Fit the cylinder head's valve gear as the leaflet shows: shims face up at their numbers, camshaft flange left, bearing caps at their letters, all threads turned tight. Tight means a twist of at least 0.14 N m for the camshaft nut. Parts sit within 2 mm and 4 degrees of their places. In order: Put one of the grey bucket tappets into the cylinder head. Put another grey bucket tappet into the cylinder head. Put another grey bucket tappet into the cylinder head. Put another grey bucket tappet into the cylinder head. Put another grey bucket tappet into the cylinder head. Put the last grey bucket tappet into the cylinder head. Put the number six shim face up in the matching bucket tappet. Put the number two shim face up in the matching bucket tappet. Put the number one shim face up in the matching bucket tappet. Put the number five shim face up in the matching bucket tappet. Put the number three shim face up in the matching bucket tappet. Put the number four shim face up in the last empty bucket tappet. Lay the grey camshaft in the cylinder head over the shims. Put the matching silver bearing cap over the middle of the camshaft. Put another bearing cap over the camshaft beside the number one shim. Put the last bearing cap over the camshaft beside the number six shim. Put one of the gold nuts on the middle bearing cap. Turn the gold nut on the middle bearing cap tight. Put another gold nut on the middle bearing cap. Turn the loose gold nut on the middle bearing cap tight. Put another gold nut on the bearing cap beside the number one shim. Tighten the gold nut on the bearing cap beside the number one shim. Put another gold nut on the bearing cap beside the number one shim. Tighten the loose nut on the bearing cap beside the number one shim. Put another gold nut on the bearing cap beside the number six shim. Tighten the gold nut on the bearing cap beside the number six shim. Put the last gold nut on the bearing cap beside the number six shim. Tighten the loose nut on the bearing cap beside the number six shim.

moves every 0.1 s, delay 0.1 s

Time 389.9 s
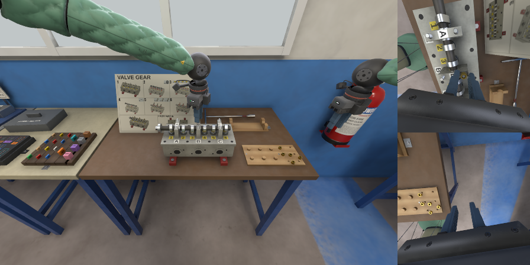C540 R641600379500600500599500515028e684507265 L501598387500600500538500593021e394492341 E500539

hold
hold
L499499499500503500500
L499499499500522500500
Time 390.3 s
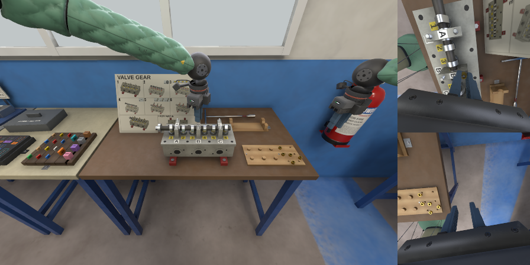C540 R641600379500600500599500515028e684507265 L501597387500600500539500592012e394492341 E500539

L499499499500542500500
L499499499500553500500e495524511
L499499499500555499500
L499499499500555499500
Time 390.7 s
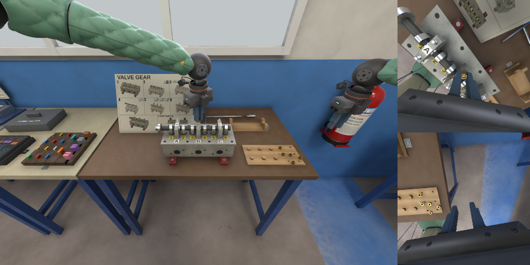C540 R641600379500600500599500515028e684507265 L501597387499600500584501554012e391497342 E500539

L499499499500554499500e496522509
L499499499501556500500
L499499499501555500500
L499499499500555499500
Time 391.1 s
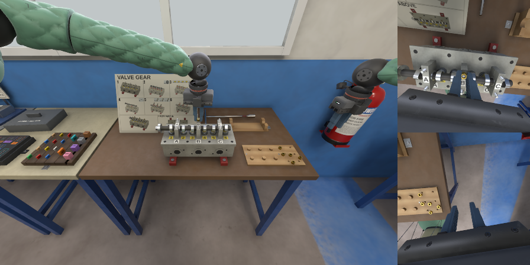C540 R641600379500600500599500515028e684507265 L501598387499600500598501479012e387505345 E500539

L499499499500555499500e498522508
L499499499500554500500
L499499499500554500500e501517507
L499499499500555500500
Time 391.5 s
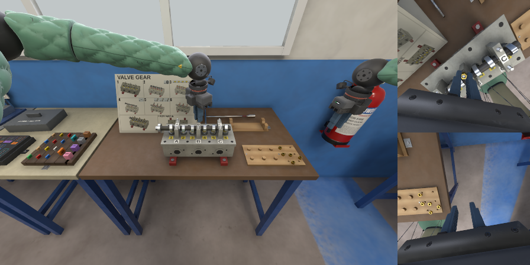C540 R641600379500600500599500515028e684507265 L501598387500600500554500416012e385512346 E500539

L499499499500556500500
L499499499500555500500e501517506
L499499499500555500500
L499499499500555500500e502515506
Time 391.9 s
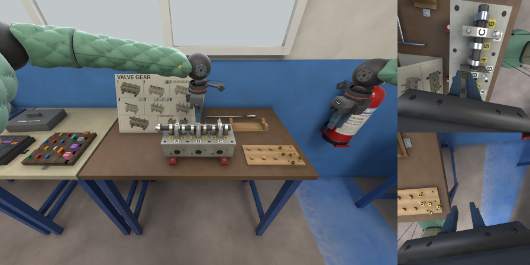C540 R641600379500600500599500515028e684507265 L501597387500600500478500403012e383518348 E500539

L499499499500556500500
L499499499499555500500
L499499499499555500500e502514505
L499499499500554500500
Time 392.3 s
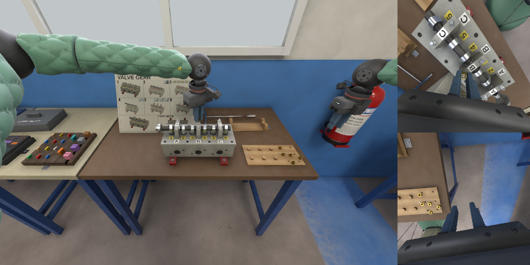C540 R641600379500600500599500515028e684507265 L501598387500600500414500448012e382524349 E500539

L499499499500555500500
L499499499500555500500e503514505
L499499499500555500500
L499499499500555500500e502512504
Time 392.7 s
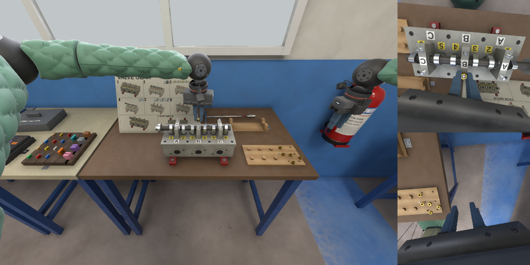C540 R641600379500600500599500515028e684507265 L501598387500600500403500524012e381528350 E500539

L499499499500552500500
L499499499500532500500
hold
L499499499500502500500
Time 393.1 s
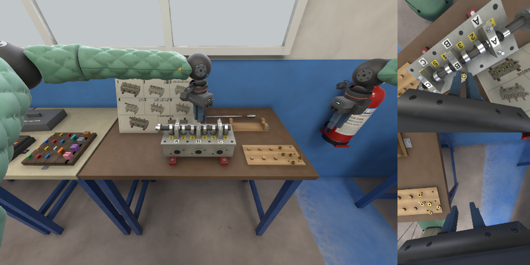C540 R641600379500600500599500515028e684507265 L501598387500600500433500574012e380532350 E500539

hold
hold
L499499499500500500510
L499499499500500500509
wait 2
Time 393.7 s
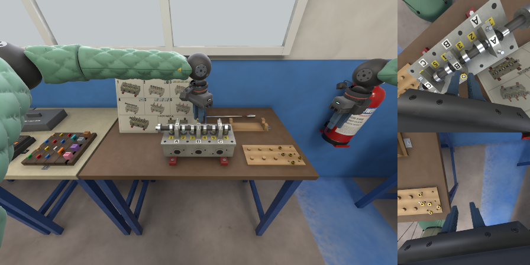C540 R641600379500600500599500515028e684507265 L501598387500600500434500575022e381532350 E500539

L499498498500496500500
L499498498500477500500e503496501
L499498499500457499500
L499498499500448500500
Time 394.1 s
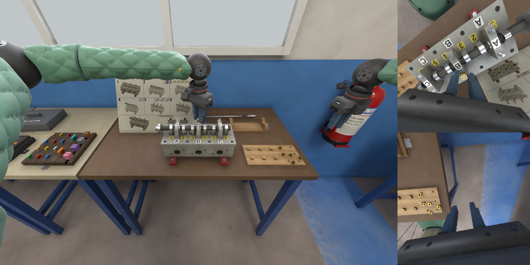C540 R641600379500600500599500515028e684507265 L501598387500600500424500565021e381531350 E500539

L499499499500445500500e505493501
L499499499500444500500
L499498499500443500500
L499499499500444500500e506492501
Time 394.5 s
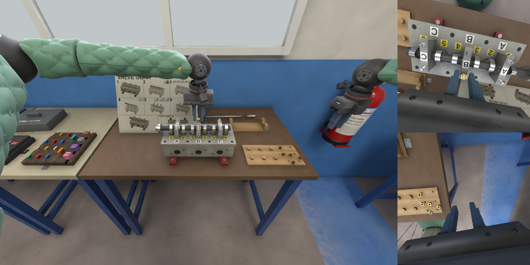C540 R641600379500600500599500515028e684507265 L501598387500600500400500494021e381527349 E500539

L499498499501445500500
L499498499501445500500
L499499499500444500500e507491501
L499498499500444499500
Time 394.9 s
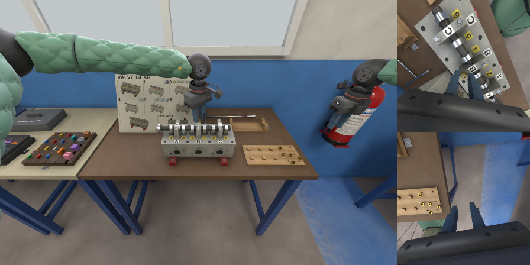C540 R641600379500600500599500515028e684507265 L501598387500600500436500423021e382523349 E500539

L500498499500445500500e507489500
L499499499500444500500
L500498499500444500500e509488500
L499498498500445500500
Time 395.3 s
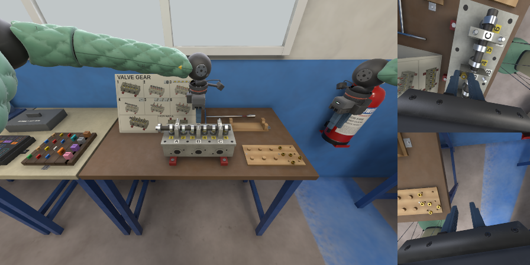C540 R641600379500600500599500515028e684507265 L501598387500600500511500401021e383517347 E500539

L499498499500445500500
L499499499500445500500e509489500
L498499499500445500500
L499498499501444500500
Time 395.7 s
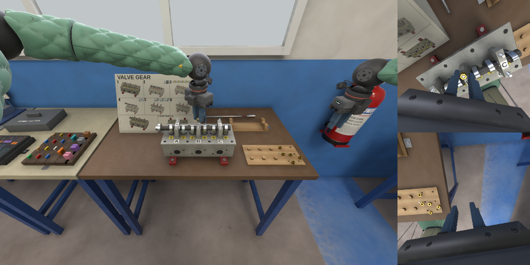C540 R641600379500600500599500515028e684507265 L501598387500600499579500439021e385511346 E500539

L499498499500444500500e512485499
L500498499500445500500
L499498499500444500500
L499499499500443500500
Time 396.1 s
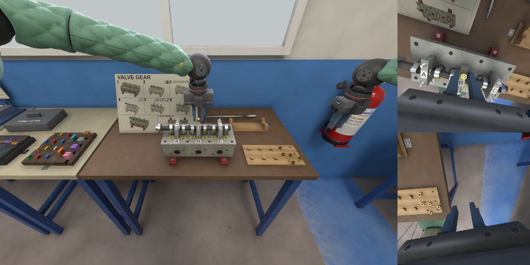C540 R641600379500600500599500515028e684507265 L501598387500600500599500514021e388503344 E500539

L499498499500443500500e515483498
L499499499500445500500
L499498499500448500500
L498499499500467500500
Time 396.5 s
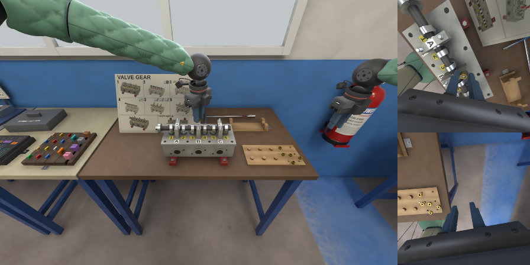C540 R641600379500600500599500515028e684507265 L501598387500600500558500582021e392495342 E500539

L499498499500487500500
hold
L499499499500500500479
hold
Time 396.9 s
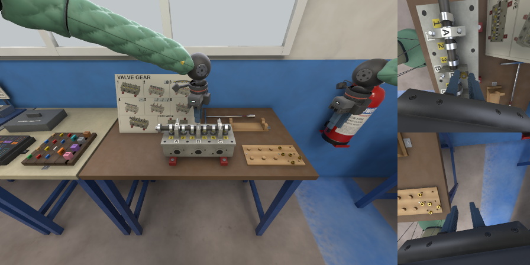C540 R641600379500600500599500515028e684507265 L501598387500600500531500595021e394492341 E500539

hold
hold
L499498499500504500500
L499498499500523500500e501511507
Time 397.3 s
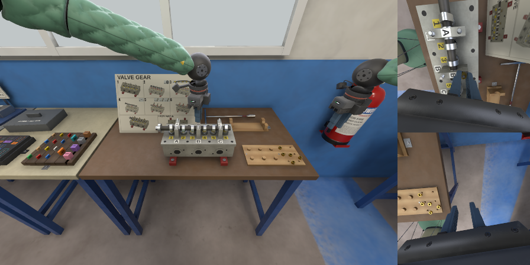C540 R641600379500600500599500515028e684507265 L501598387500600500531500595012e394492341 E500539

L499499499500543500500
L499499499500553500500
L499499499500556500500e494524510
L499498499500556499500
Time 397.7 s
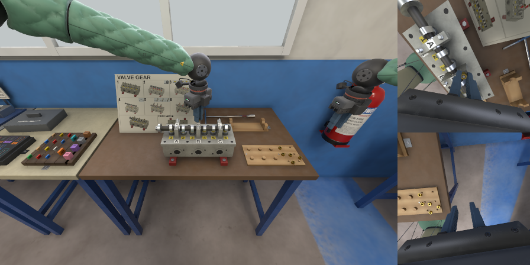C540 R641600379500600500599500515028e684507265 L501598387499600500574500568012e391498343 E500539

L499498499500557499500
L499498499500556499500e496523509
L499498499500554500500
L499499499500556500500
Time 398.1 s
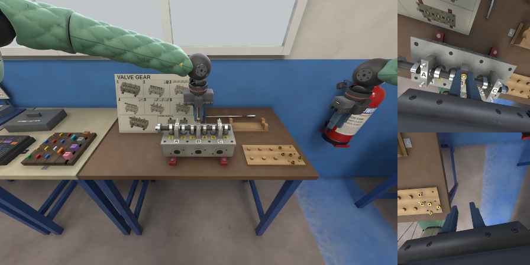C540 R641600379500600500599500515028e684507265 L501598387500600500600500494012e387506345 E500539

L499499499500556500500e498521508
L499499499500556499500
L499499499500555499500e499517506
L499499499500556500500
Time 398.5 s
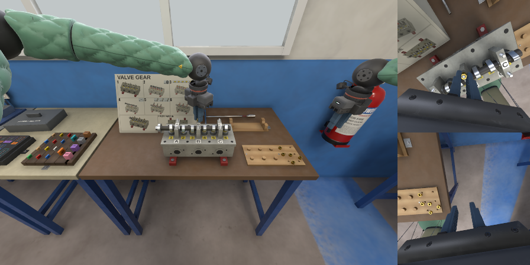C540 R641600379500600500599500515028e684507265 L501598387500600500565500424012e384513347 E500539

L499499499500556500500
L499499499500557500500e501519507
L499499499500555500500
L499499499500556500500e502516506
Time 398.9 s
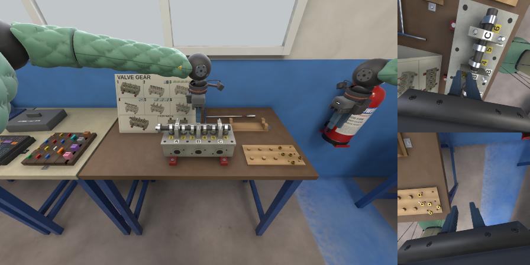C540 R641600379500600500599500515028e684507265 L501598387500600500490500401012e383519348 E500539

L499499499500556500500
L499499499500555500500e501515505
L499499499500556500500
L499499499500557500500e502514505
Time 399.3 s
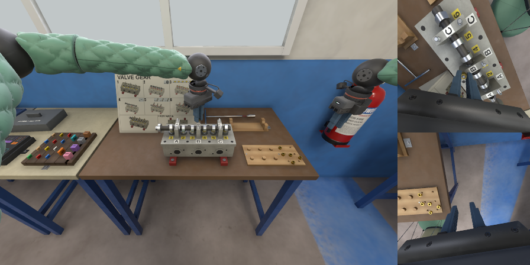C540 R641600379500600500599500515028e684507265 L501598387500600500422500438012e382524349 E500539

L499499499500556500500
L499499499500555500500e502512504
L499499499500556500500
L499499499500555500500
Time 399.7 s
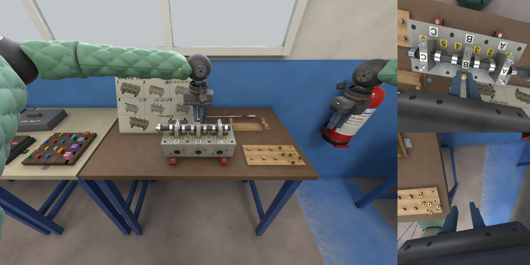C540 R641600379500600500599500515028e684507265 L501598387500600500401500514012e381528350 E500539

L499499499500551500500e503511504
L499499499500533500500
L499499499500513500500
hold
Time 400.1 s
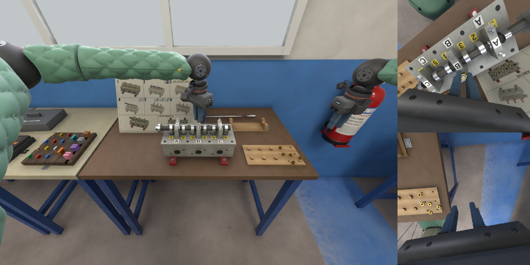C540 R641600379500600500599500515028e684507265 L501598387500600500432500573012e380532350 E500539

hold
L499499499500500500510
L499499499500500500509
hold
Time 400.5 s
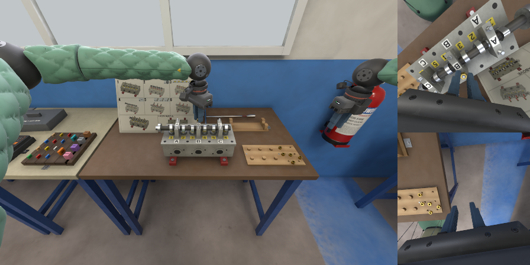C540 R641600379500600500599500515028e684507265 L501598387500600500433500575022e380532350 E500539

hold
L499498499500497500500
L499498499500478500500
L499498499500457500500e505497502
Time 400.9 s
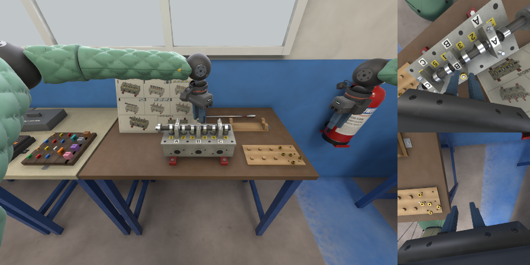C540 R641600379500600500599500515028e684507265 L501598387500600500430500571021e380532350 E500539

L499498499500446500500
L499498499500445500500e506492501
L499499499500444500500
L499498499500445500500e506492501
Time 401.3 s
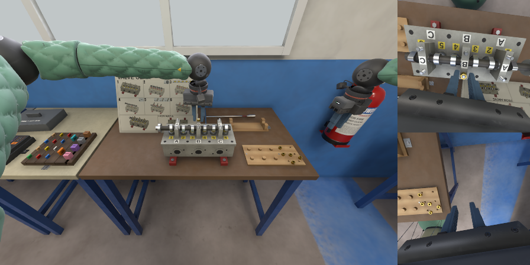C540 R641600379500600500599500515028e684507265 L501598387500600500400500503021e381528350 E500539

L499499498500445500500
L499498499501444500500e506491501
L499498499501445499500
L499498499500444499500e506491500
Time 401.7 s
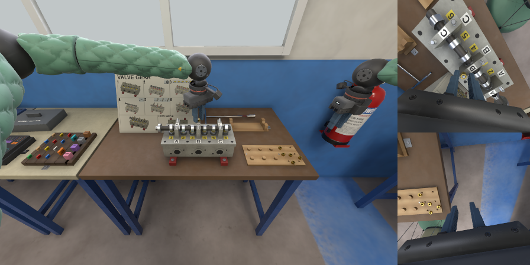C540 R641600379500600500599500515028e684507265 L501598387500600500428500430021e382524349 E500539

L499499499500444500500
L500498499500444500500e509489501
L499499499500444500500
L499498499500445500500e508489500
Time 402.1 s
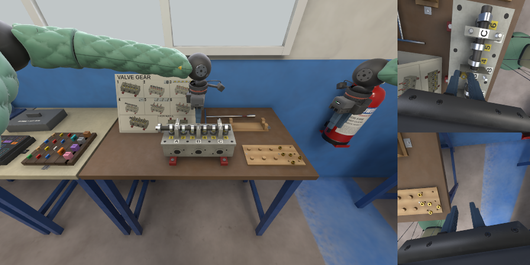C540 R641600379500600500599500515028e684507265 L501598387500600500501500400021e383519348 E500539

L499499499500444500500
L499498499500444500500
L499498499500445500500e509488500
L499499499500445500500
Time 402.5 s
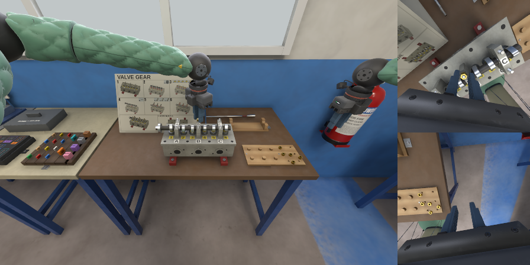C540 R641600379500600500599500515028e684507265 L501598387500600500573500432021e384513347 E500539

L499498499501445500500
L499499499500444500500e511486499
L499498499500445500500
L499498498500445500500
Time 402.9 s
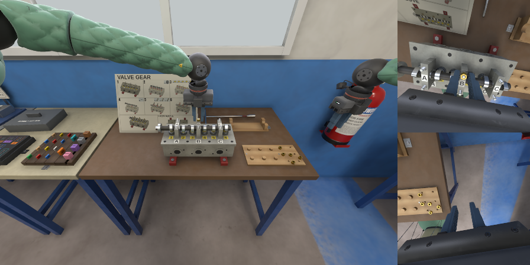C540 R641600379500600500599500515028e684507265 L501598387500600500600500505021e387506345 E500539

L499498499500445500500e513485499
L499499499500443500500
L499498499500444500500
L499499498500449500500
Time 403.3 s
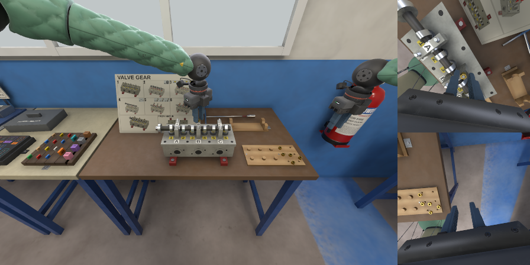C540 R641600379500600500599500515028e684507265 L501598387500600500565500576021e391498343 E500539

L499498499500467500500e513490499
L499499499500486500500
hold
L499499499500500500479
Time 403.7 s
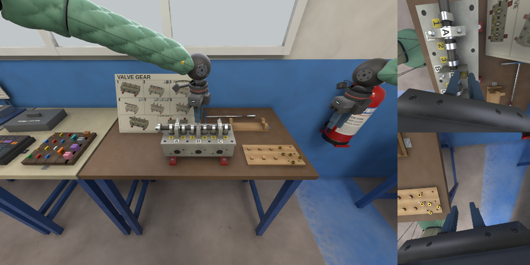C540 R641600379500600500599500515028e684507265 L501598387500600500531500595021e393492341 E500539

hold
hold
hold
L499498499500504500500
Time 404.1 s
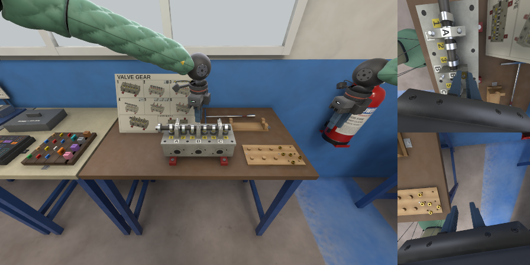C540 R641600379500600500599500515028e684507265 L501598387500600500531500595012e394492341 E500539

L499499499500522500500
L499499499500542500500
L499499499500552500500
L499499499500555500500e494523510
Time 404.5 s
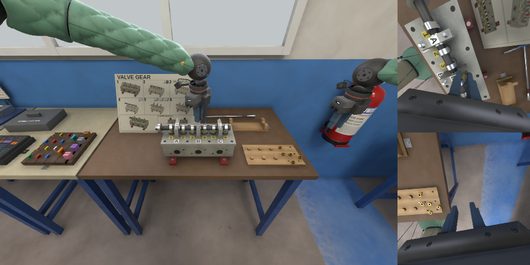C540 R641600379500600500599500515028e684507265 L501598387500600500565500576012e392496342 E500539

L499499499500555499500
L499499499500554499500
L499499499500553499500e497522509
L499499499500555500500
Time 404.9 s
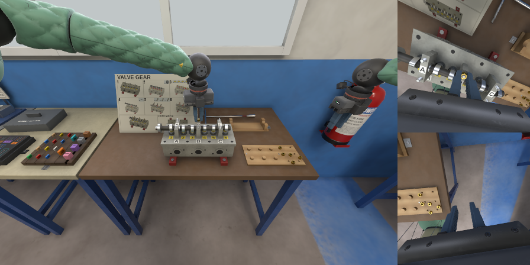C540 R641600379500600500599500515028e684507265 L501598387500600500600500507012e388504344 E500539

L499499499500554500500
L499499499500554499500e499520507
L499499499500554499500
L499499499500554500500
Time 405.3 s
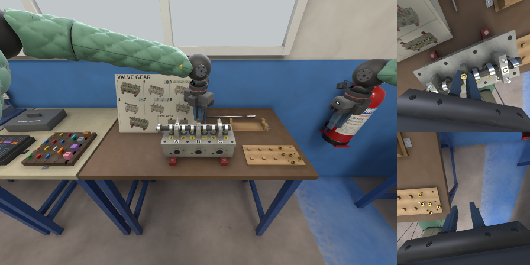C540 R641600379500600500599500515028e684507265 L501598387500600500576500435012e385511346 E500539

L499499499500554500500e500518507
L499499499500555499500
L499499499500555499500e501516506
L499499499500553500500
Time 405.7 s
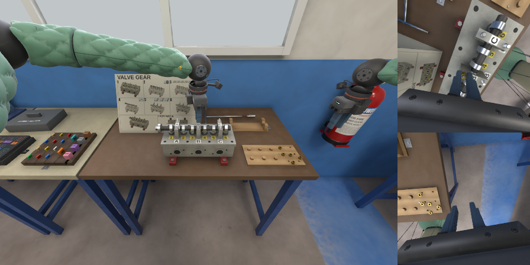C540 R641600379500600500599500515028e684507265 L501598387500600500507500400012e383517348 E500539

L499499499500553500500
L499499499500555500500e503516506
L499499499500555500500
L499499499500554500500
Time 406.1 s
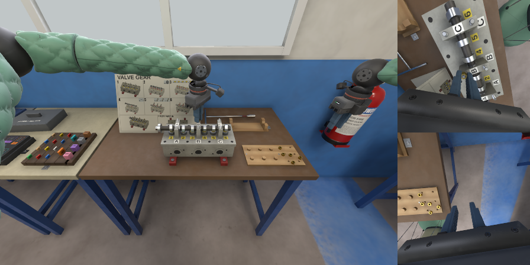C540 R641600379500600500599500515028e684507265 L501598387500600500435500424012e382523349 E500539

L499499499500554500500e502514505
L499499499500555500500
L499499499500555500500e502512504
L499499499500551500500
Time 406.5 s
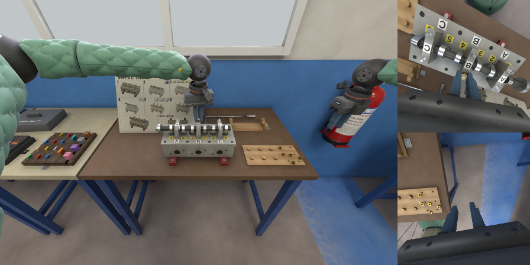C540 R641600379500600500599500515028e684507265 L501598387500600500400500491012e381527349 E500539

L499499498500534500500
L499499498500514500500
L499499499
hold
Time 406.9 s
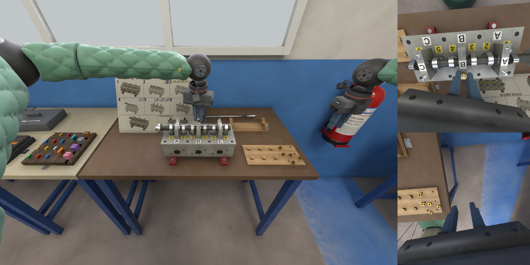C540 R641600379500600500599500515028e684507265 L501598387500600500405500530014e381530350 E500539

hold
R499494499
R499491499
R499495498
R499503498
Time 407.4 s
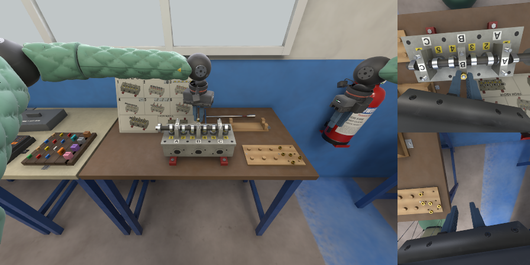C540 R641598379500600500599500515028e684506265 L501598387500600500405500530014e381530350 E500539

hold
R499501499
hold
L499499499500500500510
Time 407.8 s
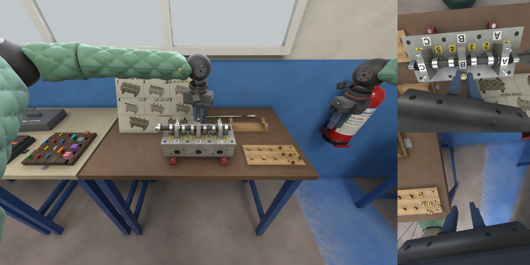C540 R641600379500600500599500515028e684507265 L501598387500600500405500530014e381530350 E500539

L499499499500500500507
hold
hold
L499498499500496500500
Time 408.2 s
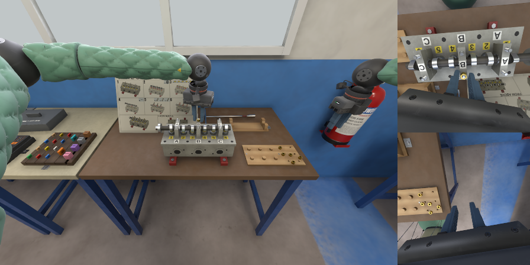C540 R641600379500600500599500515028e684507265 L501598387500600500405500530021e381530350 E500539

L499498499500477500500e505497502
L499498499500456500500
L499498499500444500500e506492501
L499499498500442500500
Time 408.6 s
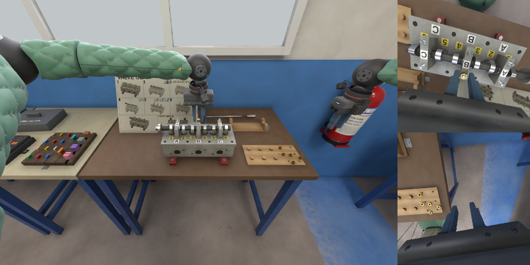C540 R641600379500600500599500515028e684507265 L501598387500600500401500489021e381528350 E500539

L499499499500441500500e507491501
L500497499501445500500
L500488499501465500500
L504481497500486499500
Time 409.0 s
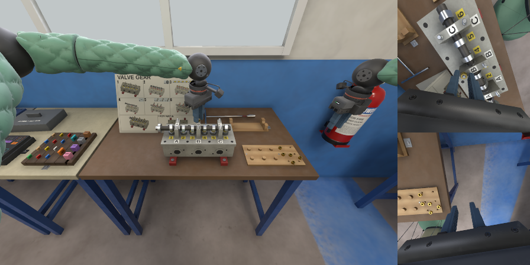C540 R641600379500600500599500515028e684507265 L501598387499600500438500421021e382523349 E500539

L516481496500492499500
L530489493500490500500e532492512
L544497490500486500500e546493517
L551501489500483500500e551495518
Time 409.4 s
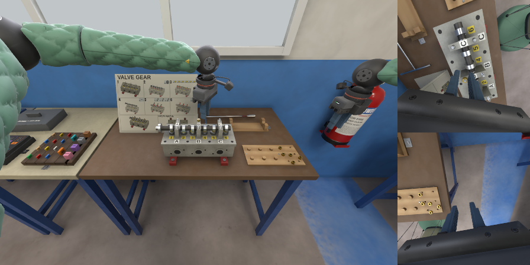C540 R641600379500600500599500515028e684507265 L510592386500600500451500413021e388519350 E500539

L553506488500482500500e554499518
L551509489500483500500e553502516
L550513489500483499500e554506515
L550516489501483499500
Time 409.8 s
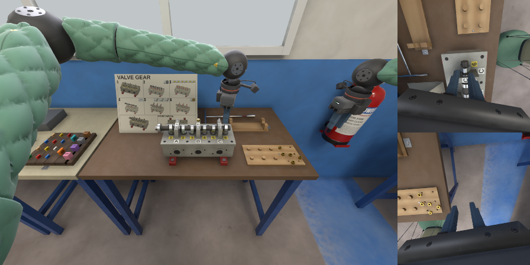C540 R641600379500600500599500515028e683507265 L532595381499600499474499403021e407516356 E500539

L550518489501484499500
L549519489500484500500
L549519489500484500500
L549519489501484499500e556511505
